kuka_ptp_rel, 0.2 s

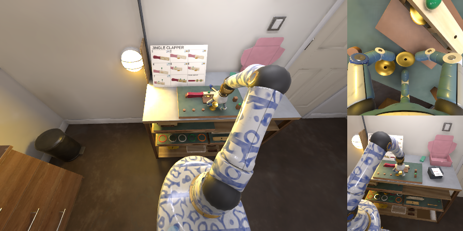R joints 32 44 16 94 -10 30 69, 597 -173 36, 26 2 -97, 13 -99 2, 46, tips 0 -31 133, 27 15 133, -27 16 133. Torso joints 529. Base. Camera 13 147 724, 59 -3 -81, -5 -100 0

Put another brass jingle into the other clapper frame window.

PTP_REL {A1 -0.09, A2 0.55, A3 -0.13, A4 -0.09, A5 -0.01, A6 -0.66, A7 -0.05}
